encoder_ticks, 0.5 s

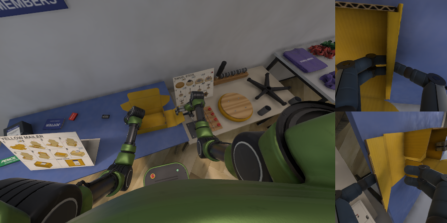R joints 10 11 79 5 -92 -100, 521 -193 48, -1 71 -71, 1 71 71, 46, tips 0 -32 130, 12 31 131, -12 31 130. L joints -18 5 88 -39 -94 -69, 521 156 41, 21 -5 -98, -1 100 -5, 4, tips 0 10 126, 12 -11 129, -12 -11 129. Torso joints 695. Base. Camera 98 -14 903, 48 -10 -87, -20 -98 0
2164,2171,2948,2103,1006,906,46,0,-32,130,12,31,131,-12,31,130,1849,2102,3046,1608,979,1257,4,0,10,126,12,-11,129,-12,-11,129,695,0,0,2048

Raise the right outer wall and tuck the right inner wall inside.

2137,2132,3066,2182,954,946,55,0,-37,135,12,35,136,-12,36,135,1848,2103,3044,1607,980,1258,0,0,2,122,12,-4,125,-12,-4,125,695,0,0,2048
